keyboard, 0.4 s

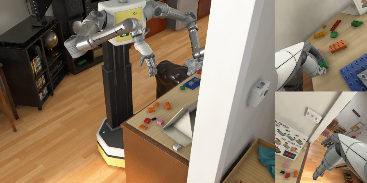R 44 730 1275, 0 100 0, 53 0 -85, 104, tips 9 -10 133, 25 112 135, 7 113 135, -11 113 131. L 571 1153 1822, 0 100 0, -69 0 72, 26, tips 15 -29 134, 26 -71 136, 6 -71 135, -11 -44 69. Base. Camera 1187, -1 57 82, 100 2 0

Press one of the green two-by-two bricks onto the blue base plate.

L> a3 r27 s1 x15 thumb 0 -5 -3 index -1 4 -1 middle 0 4 -2 ring 0 0 -3
